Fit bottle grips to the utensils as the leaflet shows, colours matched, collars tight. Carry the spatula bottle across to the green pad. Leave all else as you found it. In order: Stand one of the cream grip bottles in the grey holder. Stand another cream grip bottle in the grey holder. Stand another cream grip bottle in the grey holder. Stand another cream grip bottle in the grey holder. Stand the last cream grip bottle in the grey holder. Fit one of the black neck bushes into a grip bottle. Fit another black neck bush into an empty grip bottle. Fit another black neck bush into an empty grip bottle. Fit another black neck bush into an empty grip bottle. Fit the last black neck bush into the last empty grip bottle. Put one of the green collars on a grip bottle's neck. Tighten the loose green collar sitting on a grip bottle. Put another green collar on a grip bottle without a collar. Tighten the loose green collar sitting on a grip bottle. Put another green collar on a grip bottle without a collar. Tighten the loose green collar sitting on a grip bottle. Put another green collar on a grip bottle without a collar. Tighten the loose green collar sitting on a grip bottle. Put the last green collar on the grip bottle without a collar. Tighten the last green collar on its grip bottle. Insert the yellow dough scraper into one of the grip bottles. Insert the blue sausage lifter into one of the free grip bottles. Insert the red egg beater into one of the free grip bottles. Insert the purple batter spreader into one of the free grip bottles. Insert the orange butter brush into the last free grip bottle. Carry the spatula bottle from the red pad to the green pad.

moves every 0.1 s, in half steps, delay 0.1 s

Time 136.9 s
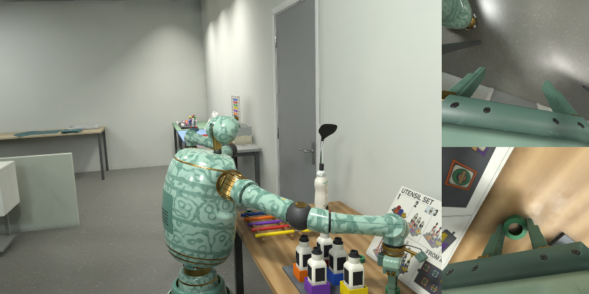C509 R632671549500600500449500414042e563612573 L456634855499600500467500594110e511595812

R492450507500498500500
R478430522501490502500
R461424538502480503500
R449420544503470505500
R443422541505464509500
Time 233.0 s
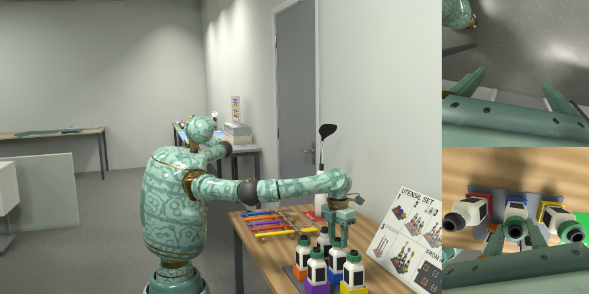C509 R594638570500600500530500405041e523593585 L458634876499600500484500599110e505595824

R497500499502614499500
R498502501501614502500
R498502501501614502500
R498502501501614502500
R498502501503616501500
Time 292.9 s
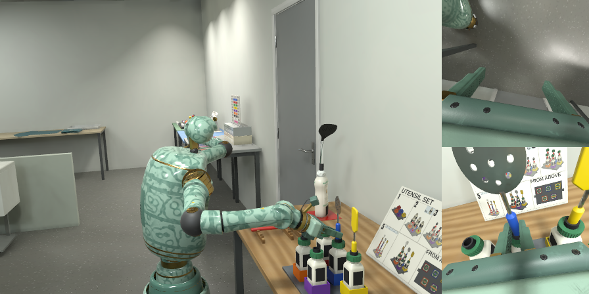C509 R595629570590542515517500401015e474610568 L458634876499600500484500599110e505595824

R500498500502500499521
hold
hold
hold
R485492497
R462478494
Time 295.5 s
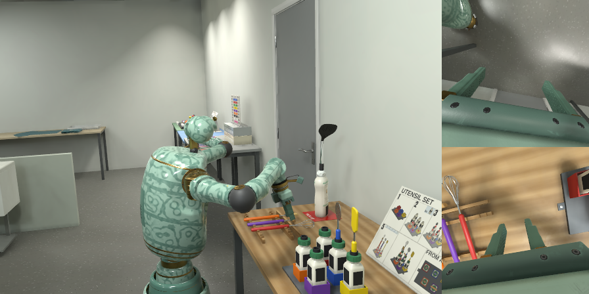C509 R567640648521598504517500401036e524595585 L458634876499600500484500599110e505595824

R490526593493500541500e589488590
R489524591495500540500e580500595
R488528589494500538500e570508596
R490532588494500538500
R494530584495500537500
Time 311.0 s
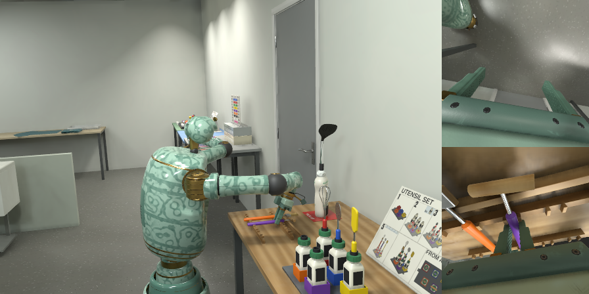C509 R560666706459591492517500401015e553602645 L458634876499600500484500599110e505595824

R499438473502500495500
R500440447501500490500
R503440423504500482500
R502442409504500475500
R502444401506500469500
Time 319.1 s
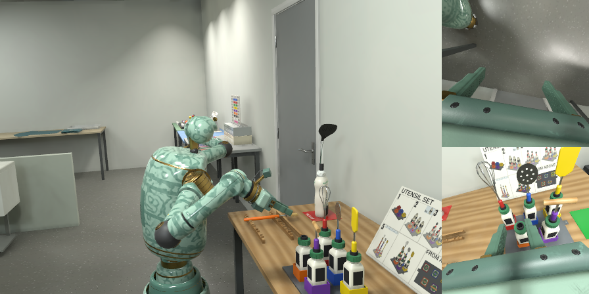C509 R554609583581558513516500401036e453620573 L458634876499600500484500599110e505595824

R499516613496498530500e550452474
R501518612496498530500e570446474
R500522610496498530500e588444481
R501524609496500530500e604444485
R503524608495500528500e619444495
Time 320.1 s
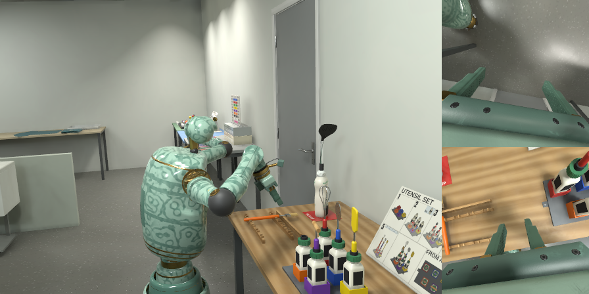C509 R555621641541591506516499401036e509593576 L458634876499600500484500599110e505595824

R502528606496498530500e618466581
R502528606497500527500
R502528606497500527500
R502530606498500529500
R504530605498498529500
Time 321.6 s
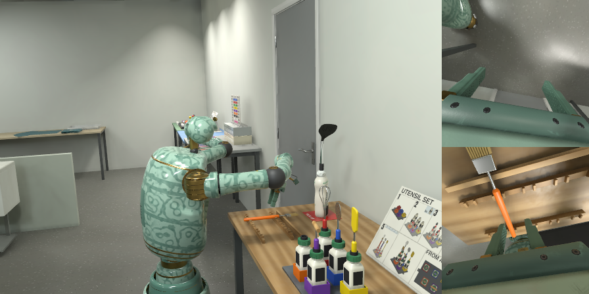C509 R556651720463593493517499401036e552600657 L458634876499600500484500599110e505595824

R502532515500500509500
R502514503
hold
hold
hold
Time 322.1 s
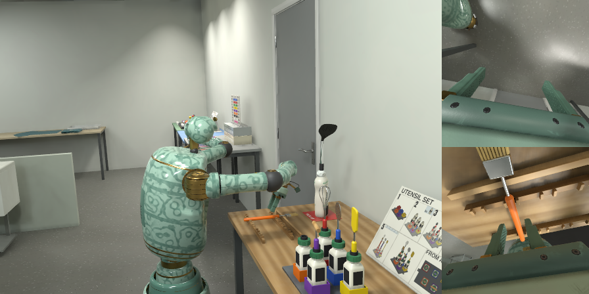C509 R557657723458590493517500401036e551603661 L458634876499600500484500599110e505595824

hold
R502518499
R502536499
R502544499
R503540501
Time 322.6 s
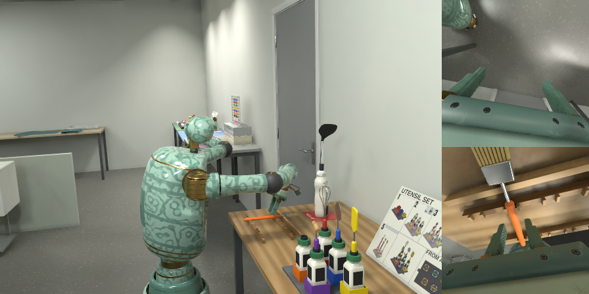C509 R557663723458590493517500401036e551606661 L458634876499600500484500599110e505595824

R500530500
R497516499502500499464
hold
R499496498
hold
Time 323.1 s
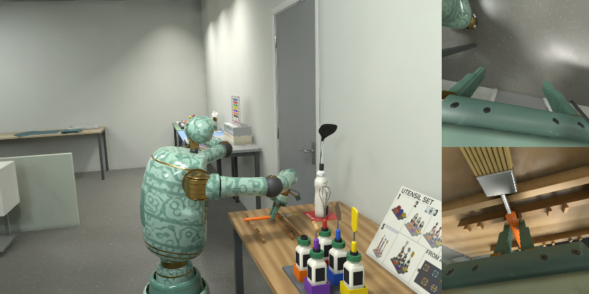C509 R557667723458591493517501401015e551609661 L458634876499600500484500599110e505595824

hold
hold
R498478501
R498454497499500498500
R499442478500500496500
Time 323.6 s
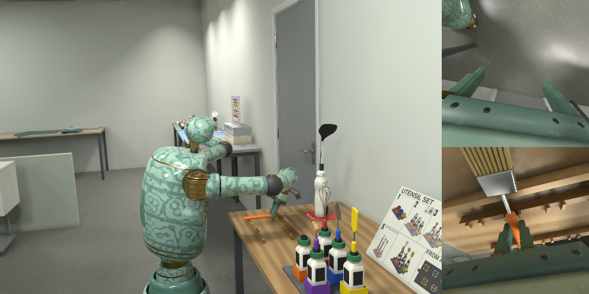C509 R557662723459591493517500401015e551606660 L458634876499600500484500599110e505595824

R499440453501500493500
R500440431504500482500
R501442415503498473500e502468393
R501444408504498470500
R504444404505500468500
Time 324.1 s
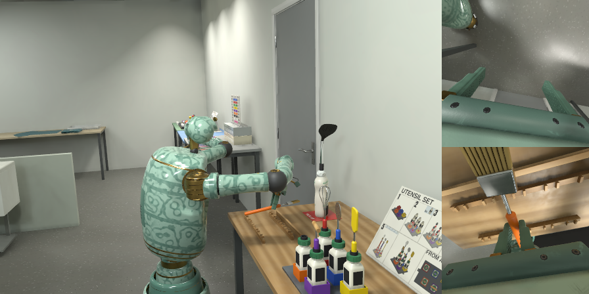C509 R557647705477597496517500402015e553597637 L458634876499600500484500599110e505595824

R504446404505500468500
R503446402504500466500
R503448402504500466500
R503448402505500468500
R503448402505500468500
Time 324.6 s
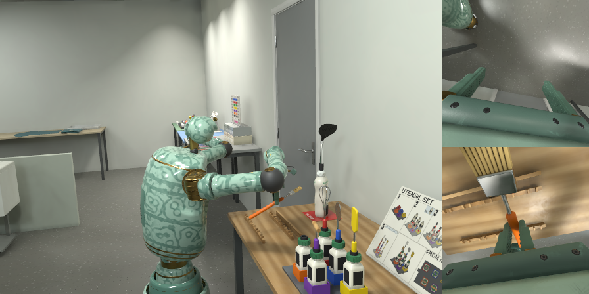C509 R559634680508600502517500401015e543589609 L458634876499600500484500599110e505595824

R503448400504500466500
R503448400504500466500
R503448402504500466500
R503448402506500465500
R503446400506500465500
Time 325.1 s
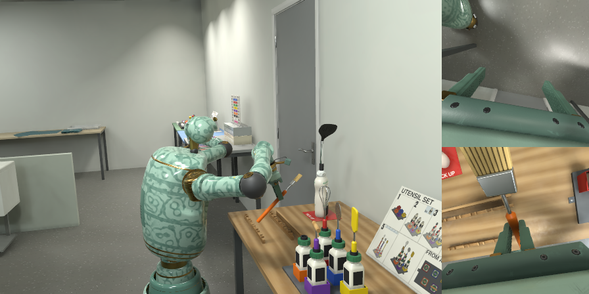C509 R560619652541591508518500402015e520588583 L458634876499600500484500599110e505595824

R503446400505502468500
R503446400504502466500
R501448399506500465500
R501448399506500465500
R501448399506502465500
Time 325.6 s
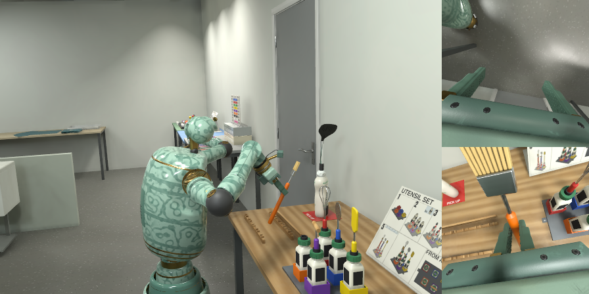C509 R561607629564576512518500402015e489599569 L458634876499600500484500599110e505595824

R501450399506502465500
R501452399506500465500e403556499
R499454400504500466500e418558509
R499462409504502470500e437554510
R499472420504502475500
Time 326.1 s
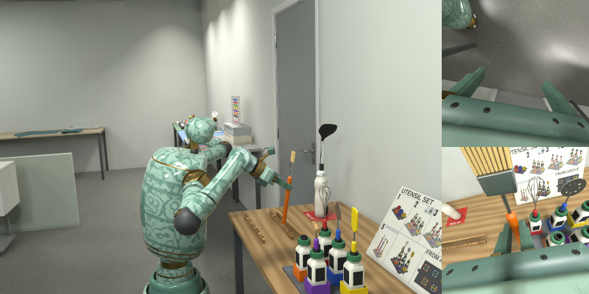C509 R561595603584552514517500402015e466612569 L458634876499600500484500599110e505595824

R499488441504500479500
R500502459503500485500
R500504479
R499502494
hold
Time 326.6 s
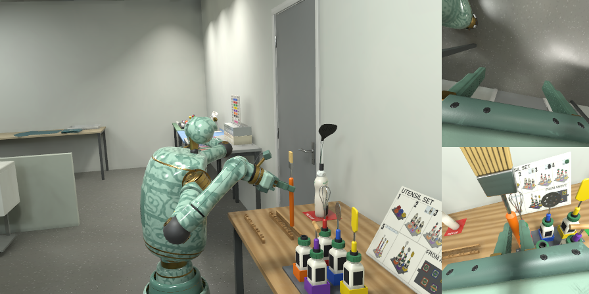C509 R561594594589543515517500401015e459618571 L458634876499600500484500599110e505595824

hold
R511502478
R523504455
R530506440e510498497
R529506438e514498497
R522514453e506502499
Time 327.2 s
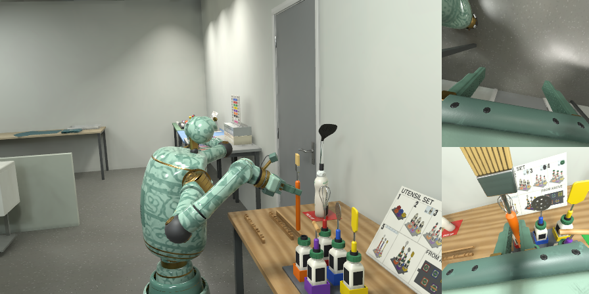C509 R567595583589543516518500402015e461617570 L458634876499600500484500599110e505595824

R512522473e501508502
R505520488e495510503
R500514496
R498508501
hold
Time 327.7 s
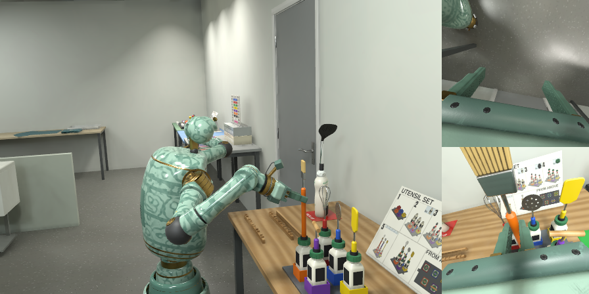C509 R569600579589543515517500401015e461619571 L458634876499600500484500599110e505595824

hold
hold
R500520500
R500542500
R500560500
R500568500e476530514
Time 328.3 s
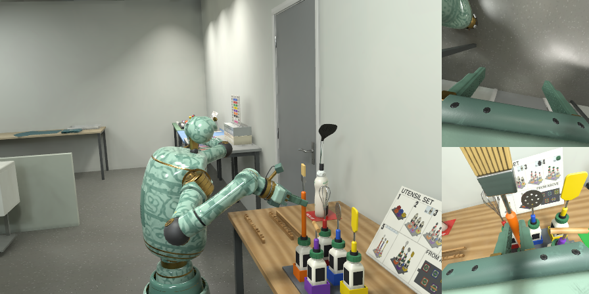C509 R569606579589542515517500401015e458621572 L458634876499600500484500599110e505595824

R497574499e475534516
R497572499e477528515
R498566501e480522513
R500556500e486522512
R500538500e491512508
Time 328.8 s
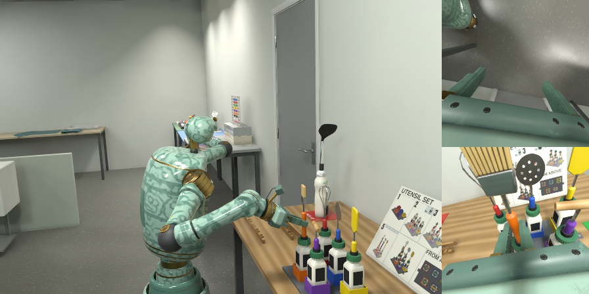C509 R569624579589542516517500401015e453628576 L458634876499600500484500599110e505595824

R499524498e494510506
R497512499e495504503
R500504500
hold
hold
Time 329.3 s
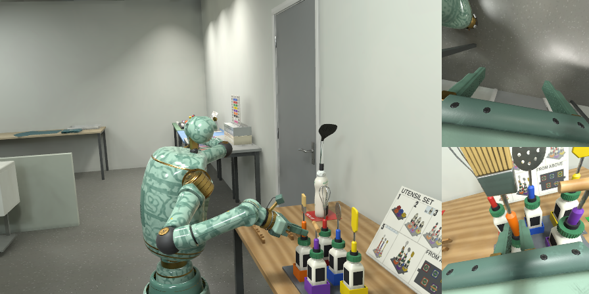C509 R569629579589542516517500401015e452629576 L458634876499600500484500599110e505595824

R498498501500500500521
hold
hold
R499500498
R496498497
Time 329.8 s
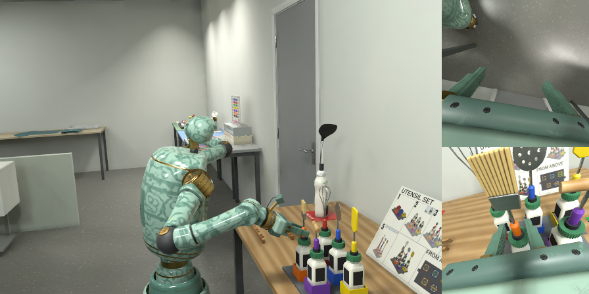C509 R569629579589543516517500401036e452629576 L458634876499600500484500599110e505595824

R482488496
R461478496
R443474504
R432476517e451512527
R428484536
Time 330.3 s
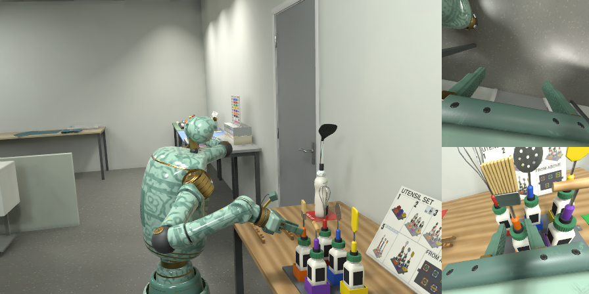C509 R560625579589543515517500401036e443630580 L458634876499600500484500599110e505595824

R433494549
R449500544
R467500532
R484500516
R494500506
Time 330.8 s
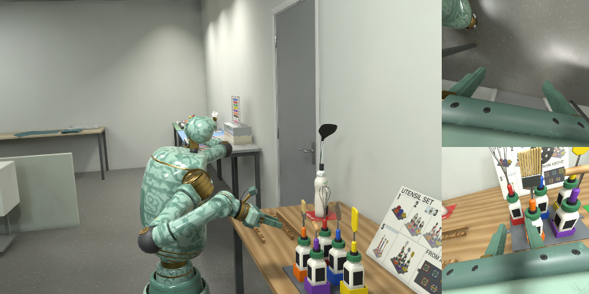C509 R547623589589542515517500401036e433632587 L458634876499600500484500599110e505595824

hold
hold
B500497500
B498489499
B497481498
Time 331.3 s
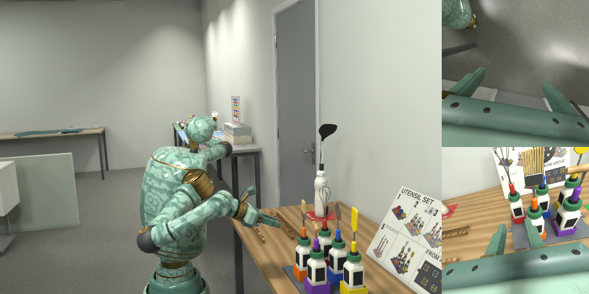C509 R546623588589543515517500401036e433632586 L458634875499600500484500599110e505595822

B497481498
B499489499
hold
hold
hold
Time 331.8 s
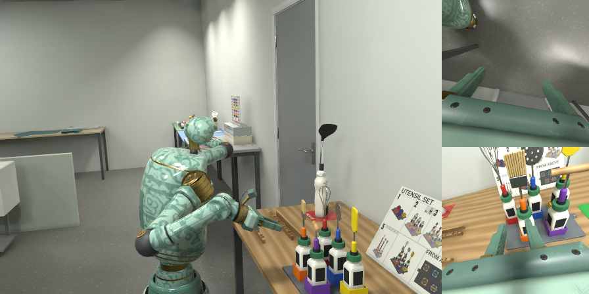C509 R546623582589543515517500401036e433632580 L459634869499600500484500599110e506595817

hold
hold
hold
hold
hold
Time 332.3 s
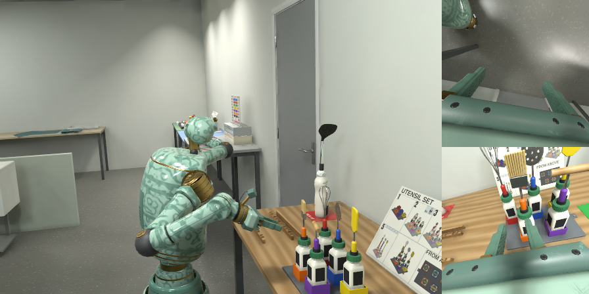C509 R546623582589543515517500401036e433632580 L459634869499600500484500599110e506595817

R501472502
R502442508500498500524
R508416523500494500500e531468462
R516404537501492497500e553462455
R526406554501492497500e560458451
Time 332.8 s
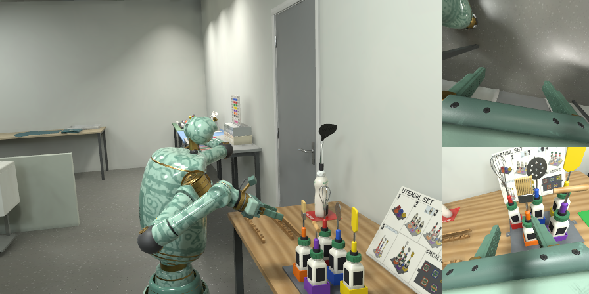C509 R548606587589542519520500402060e439625573 L459634869499600500484500599110e506595817

R532416569501490497500e569454452
R539428581501490497500e580454455
R542442591501490497500e590452461
R545454596500490496500
R545464601500490496500
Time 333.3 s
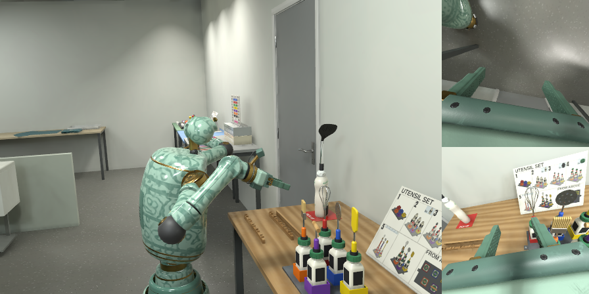C509 R558591607588541525528500404060e461612562 L459634869499600500484500599110e506595817

R546470603501490497500
R545476601503490496500
R546484603503490496500
R547488604501490497500
R547492604501490497500
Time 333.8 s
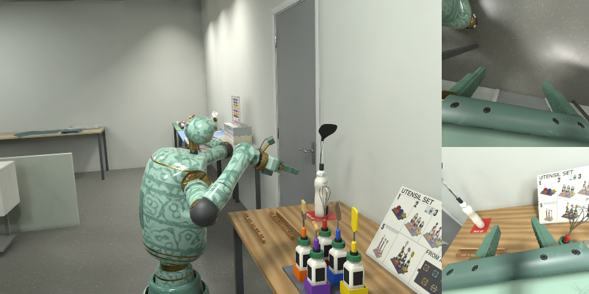C509 R570585634586539533536500407060e489598562 L459634869499600500484500599110e506595817

R547496604501490497500
R549498603501490497500e602462544
R548500602501492497500e596462549
R546502603502492495500e592468554
R546504603500490496500e586474564
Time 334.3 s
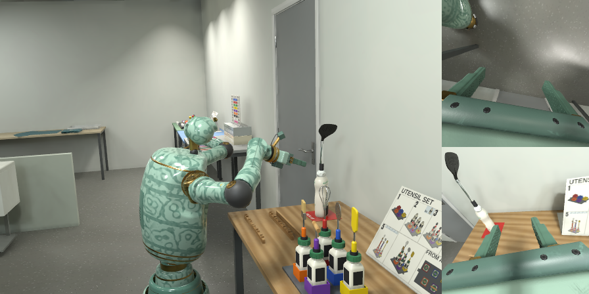C509 R583585662584537541544500410060e517588574 L459634869499600500484500599110e506595817

R548506602501490497500
R548506602501490497500
R548508602503490496500
R548510602501492497500
R548510602501492497500
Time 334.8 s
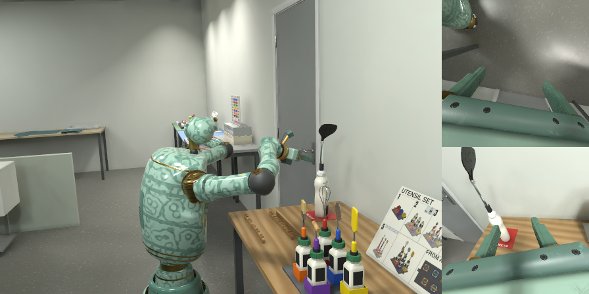C509 R595587690580535548551500414060e537585594 L459634869499600500484500599110e506595817

R548512602501490497500e551502584
R548516599503490496500e544506583
R547518597503490496500
R547526597501490497500
R546532595500492496500
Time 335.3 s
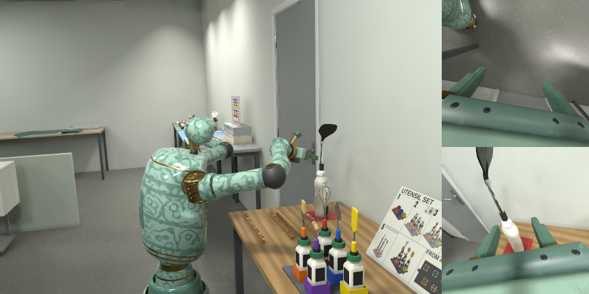C509 R608592717576533556559501419060e549587617 L459634869499600500484500599110e506595817

R541538582501492497500
R533544567501492497500
R523544542501494497500
R513540520501496497500
R506524503
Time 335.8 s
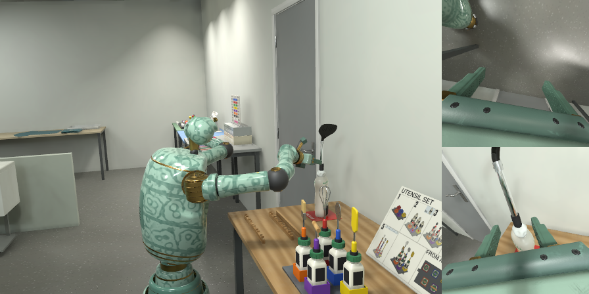C509 R615603733573532561564500423060e552596631 L459634869499600500484500599110e506595817

R502510499
Re499494498
hold
hold
hold
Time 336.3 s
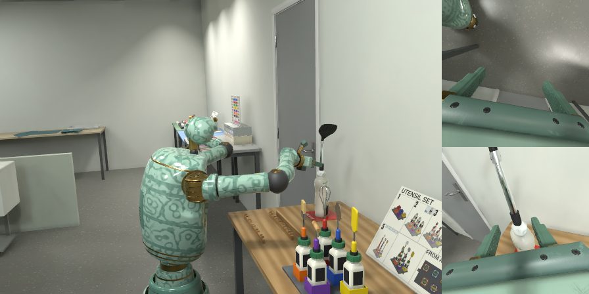C509 R615604733573531561564500423060e552596631 L459634869499600500484500599110e506595817

hold
R499498498
hold
R499498498
R499498498
hold
R499498498
R507502505
R522510520
R536518532
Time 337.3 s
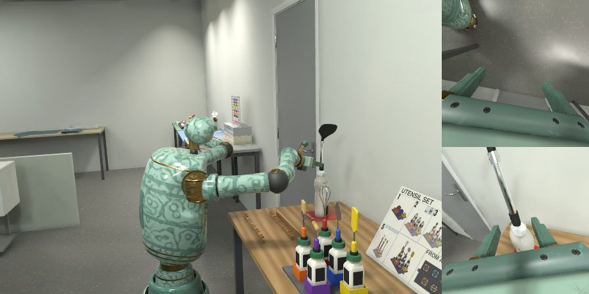C509 R618606735573531561564500423060e553596634 L459634869499600500484500599110e506595817

R544520537
R543518536
R537514530501500497500
R525508520
hold
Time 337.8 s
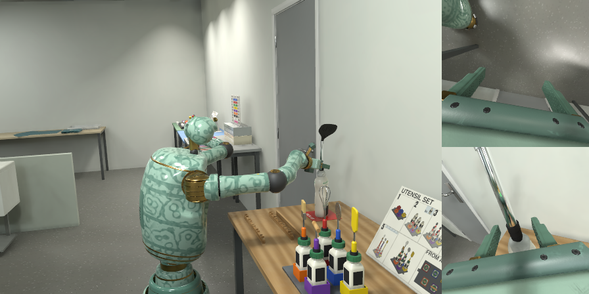C509 R628610743573531561564500423060e553600646 L459634869499600500484500599110e506595817

hold
hold
R498500501500500500460
R501500502500500500460
R500498500500500500460
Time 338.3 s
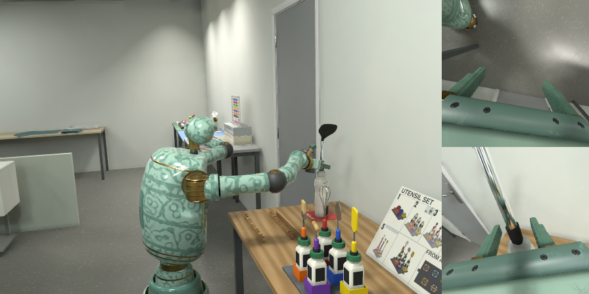C509 R628610743573531561564500423025e553600647 L459634869499600500484500599110e506595817

R500498500500500500475
hold
hold
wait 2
R497478499
R497452499
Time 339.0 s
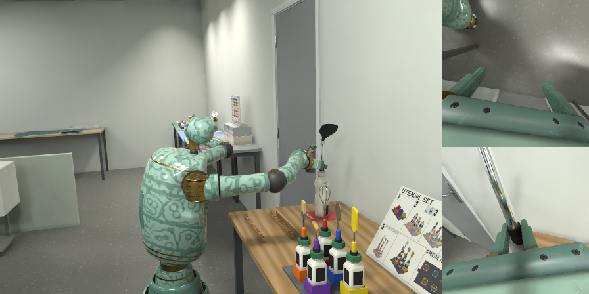C509 R628609743573531561564500423022e553599647 L459634869499600500484500599110e506595817

R496418497500502500500
R497396495500506500500e491434508
R495380491500510500500e484420513
R492372486502512499500
R488368482502512499500
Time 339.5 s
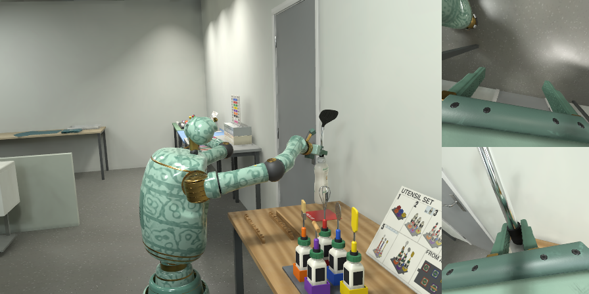C509 R628586742576531557560500420022e550582650 L459634869499600500484500599110e506595817

R486370478499514498500
R483370473499514498500
R478372469502512499500
R476374461502512499500
R473378456500514500500
